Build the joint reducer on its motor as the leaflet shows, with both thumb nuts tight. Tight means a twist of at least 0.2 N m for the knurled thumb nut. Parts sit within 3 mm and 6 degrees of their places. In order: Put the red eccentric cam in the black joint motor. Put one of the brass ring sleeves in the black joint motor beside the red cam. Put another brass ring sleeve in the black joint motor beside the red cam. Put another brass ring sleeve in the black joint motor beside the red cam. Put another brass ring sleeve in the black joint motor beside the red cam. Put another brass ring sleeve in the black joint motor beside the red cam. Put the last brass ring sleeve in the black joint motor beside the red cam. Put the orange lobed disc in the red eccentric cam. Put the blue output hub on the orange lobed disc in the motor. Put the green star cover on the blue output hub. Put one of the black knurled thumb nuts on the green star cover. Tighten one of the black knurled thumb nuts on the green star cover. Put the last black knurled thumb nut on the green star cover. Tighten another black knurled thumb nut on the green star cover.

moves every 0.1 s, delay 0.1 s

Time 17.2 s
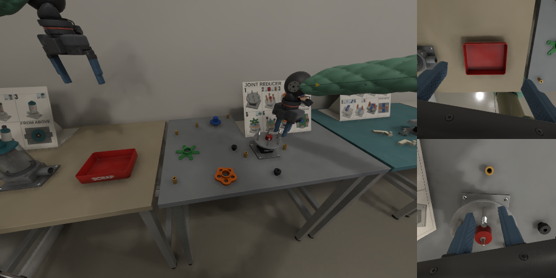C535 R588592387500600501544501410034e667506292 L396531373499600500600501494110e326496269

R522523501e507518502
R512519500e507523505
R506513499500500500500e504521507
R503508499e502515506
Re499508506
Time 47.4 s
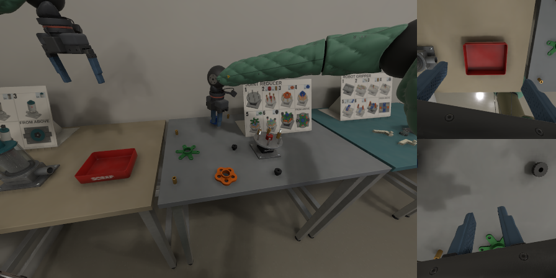C535 R505588406500600500559499419034e605504338 L396530373499600500600501494110e327496269

R452507512
R452507512
R451508511
R451508511
R451508512
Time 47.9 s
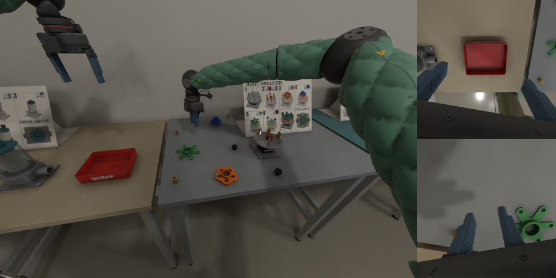C535 R477593412500600499559499419034e579511347 L397530373499600500600501494110e327495269

R453507512
R462509509
R472514506
R484514503
R494511501 L502498498
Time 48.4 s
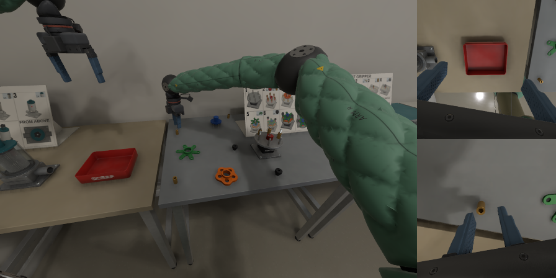C535 R456601418500600499559499419034e560519350 L397530372499600500600501494110e328495268

R500506499
hold
hold
R501499499
R501502500
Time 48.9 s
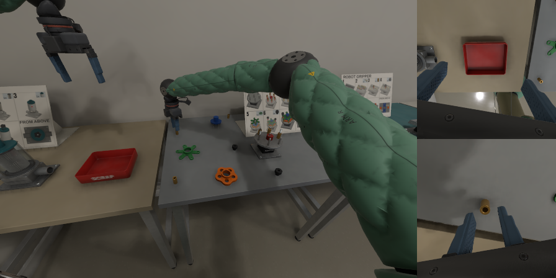C535 R455603418500600500559500419034e560520350 L397530372499600500600501494110e328495269

R501506500
R502510500
R502512501
R502510500
R501506499
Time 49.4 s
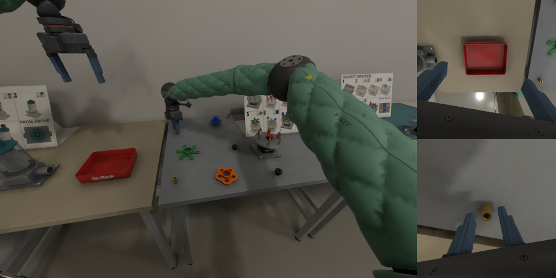C535 R455609419500600500559500419034e559523351 L397530372499600500600501494110e328495268

hold
hold
R500498498500500500466
hold
R501498499
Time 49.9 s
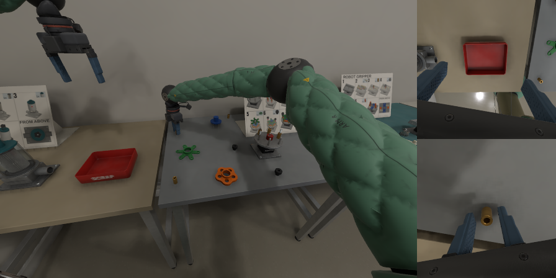C535 R455610419500600500559500419015e559523351 L397530372499600500600501494110e328495269

hold
hold
hold
R501492499
R501484498
R503471498
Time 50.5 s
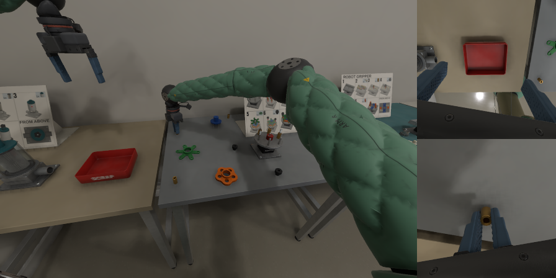C535 R455608419500600500559500419014e560522351 L397530372499600500600501494110e328495268

R509463496e501486496
R522461491e515480494
R534468486
R544478484
R549487481
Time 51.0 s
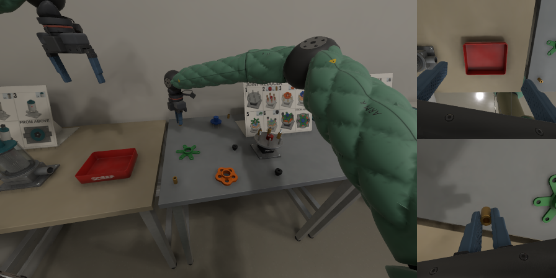C535 R469590414500600500559500419014e575509347 L397530372500600500600501494110e328495269

R550491481
R550491481
R549491480
R549491480
R550491480
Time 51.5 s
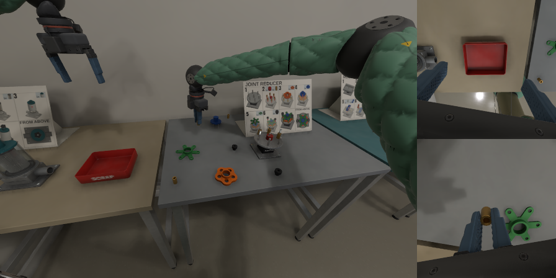C535 R493586405500600500559500419014e602503339 L397530373500600500600500494110e327496269

R550491481e539495483
R551491481e539495481
R549491481e538498480
R549492481e538500479
R550491481
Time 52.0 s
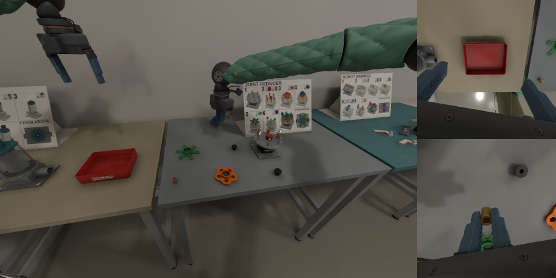C535 R520582395500600500559500419014e627499326 L396530373500600500600500494110e327496269

R549491481
R549491481500500500500
R549491481
R546491482e531503474
R538494485e524503479
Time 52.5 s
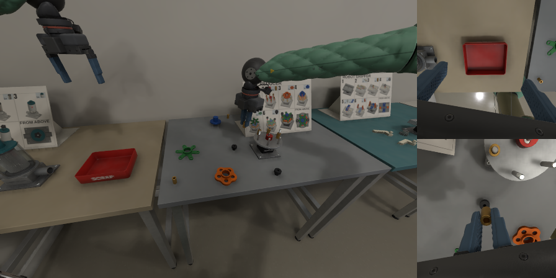C535 R547578386499600501559501419014e649499309 L396530373500600500600500494110e326496269

R529497488e517505486
R519501493
R509504496
R503503498
R501500499
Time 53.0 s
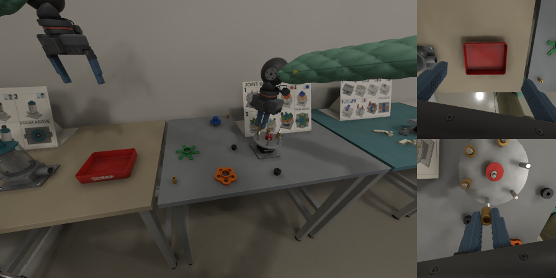C535 R558579382500600500559500419014e655501304 L396531373500600500600500494110e326496269

hold
hold
R501499498
R500501498
R500503498
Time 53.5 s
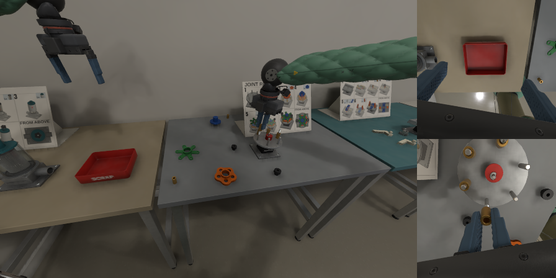C535 R558579382500600500559500419014e655501304 L396531373499600500600501494110e326496269

R500504498
R501504498
R501504498
R501504499
R501504499
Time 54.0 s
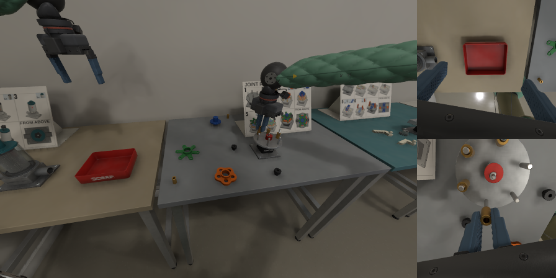C535 R558582382500600500559500419014e655502304 L396531373499600500600501494110e326496269

R501504499
R501504498
R501504498
R501504499
R501504499
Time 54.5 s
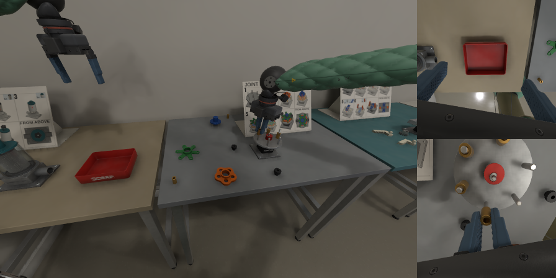C535 R558585382500600500559500419014e655504305 L396531373500600500600501494110e326496269

R501504499
R501504499
R501504499
R501504499
R501504499
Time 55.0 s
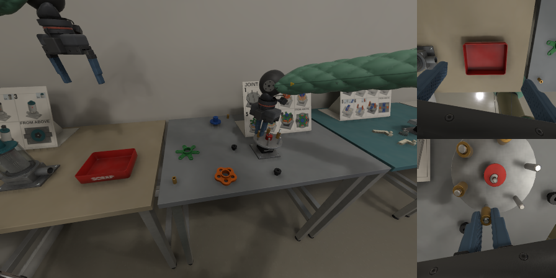C535 R558588382500600500559500419014e655505306 L396531373499600500600501494110e326496269

R501504499
R501504499
R501504499
R501505499
R501504499
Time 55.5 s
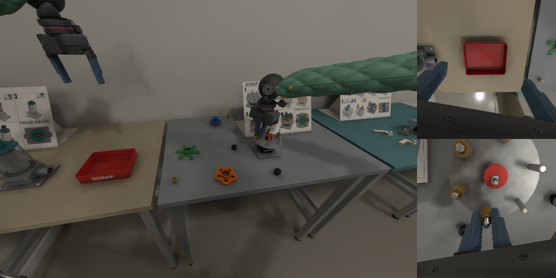C535 R558591382500600500559500419014e656506307 L396531373499600500600501494110e326496269

R501503499
R501501499
hold
hold
R501500499500500500510
Re495498504
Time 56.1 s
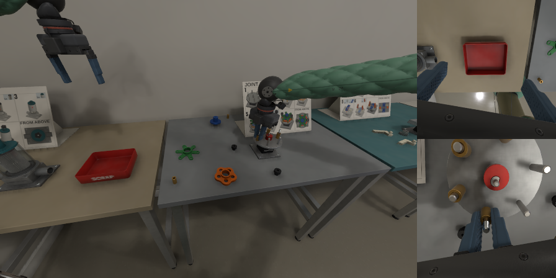C535 R558592382500600500559500419014e655507307 L396531373499600500600501494110e326496269

hold
hold
R500495498
R501489498
R499482498500498500500
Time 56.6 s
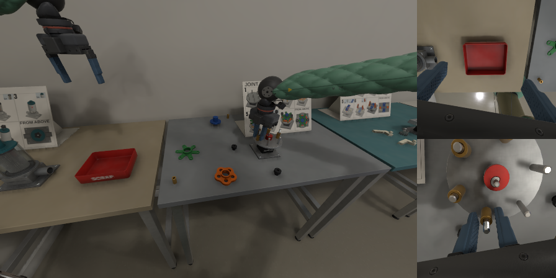C535 R558591382500600500559500419024e655505306 L396530373499600500600501494110e326496269

R496475496500496500500
R485477490500494500510
R469487483500492500500
R458497478500491500500
R454504475500491500500e474495522
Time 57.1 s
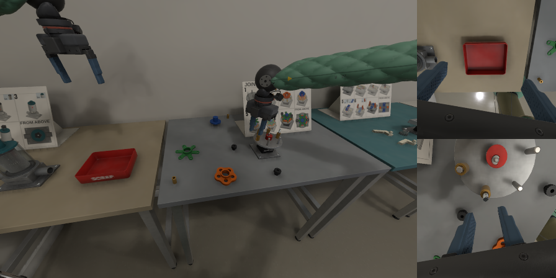C535 R548582377500600500567500426034e649500309 L396530373499600500600501494110e326496269

R454508474500492500500e471495523
R453509474500492500500e469497525
R453508474500492501500e468499526
R455507475500492501500
R454508474500492500500
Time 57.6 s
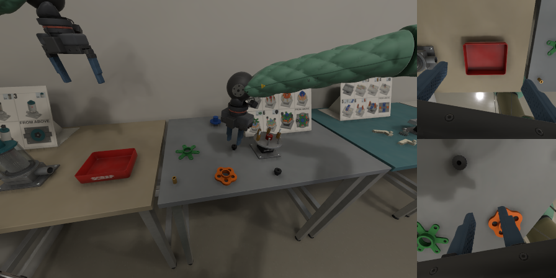C535 R522587363500600500578500438034e634497320 L396531373499600500600501494110e327496269

R454509474500492500500
R454508475500492501500
R454508475500492501500e459502523
R454508474500492501500e455501522
R454507474500492501500
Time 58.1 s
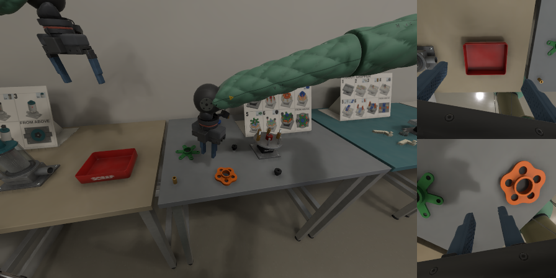C535 R494593348500600500588500452034e612496332 L396531373499600500600501494110e327496269

R454508475500492500500
R457508476500492500500
R463510479500492501500
R472514484500493501500
R483515489500495501500
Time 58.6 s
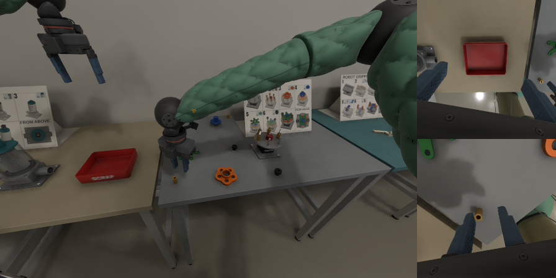C535 R474598337500600500593500464034e590498340 L397531373500600500600500494110e328495269

R493512494
R499506498500499500500
R501502499
hold
hold
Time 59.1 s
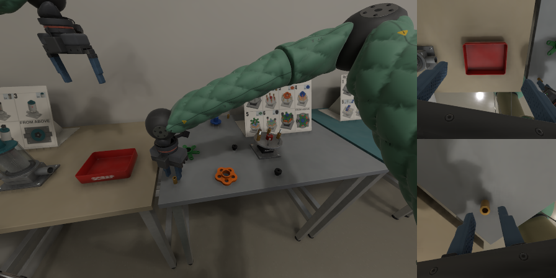C535 R470603335500600500595500468034e586500342 L397530373499600500600501494110e327495269

hold
R500502500
R500506500
R500510500
R500512500
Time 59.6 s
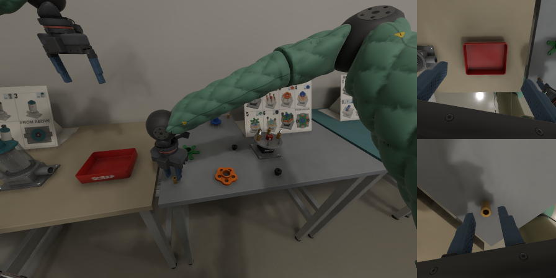C535 R470605335500600500595500468034e586502343 L397531373499600500600501494110e327495269

R501510500
R501506499
hold
hold
R501499499500500501466
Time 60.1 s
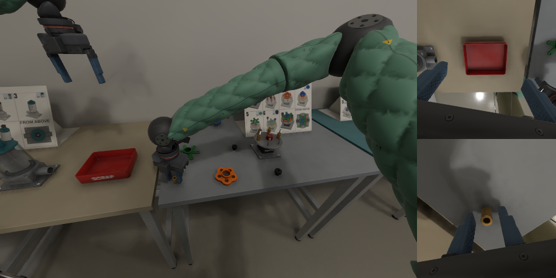C535 R470610335500600500595500468034e585504343 L397531373499600500600501494110e327495269

hold
hold
hold
R500498499
hold
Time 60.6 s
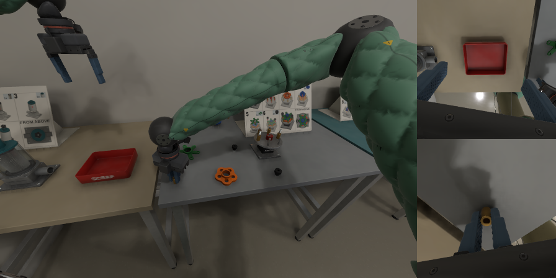C535 R470610335500600500595500468015e585504343 L397531373499600500600501494110e327495269

hold
hold
R501492499
R501483499e499493497
R504470500
R510461502
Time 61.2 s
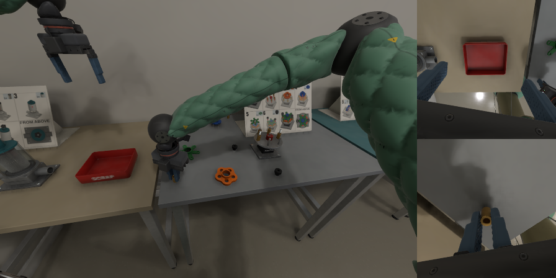C535 R470605335500600500595500468015e587499341 L397531373499600500600501494110e327496269

R525463507
R539470512
R549481515
R551489516500500499500
R552491517
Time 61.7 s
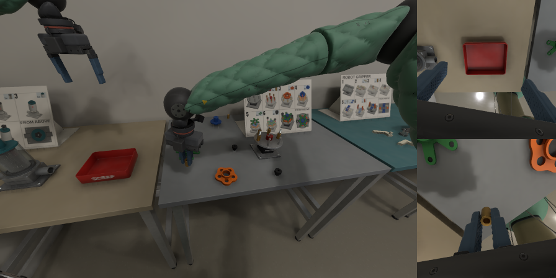C535 R488590342499600500595501468015e611496332 L397531373499600500600501494110e327496269

R550491516
R552491517e544507479
R551492516e541507478
R552492517e540509478
R552492517e538510478
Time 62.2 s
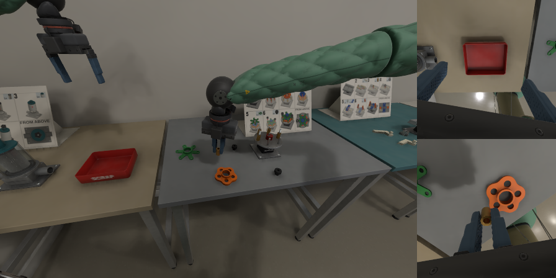C535 R516585352500600500595500468015e637499319 L396530373500600500600500494110e327496269

R552492517e535511477
R552492517e534511476
R552491516e531511476
R552491516e529511477
R551492517e526512478
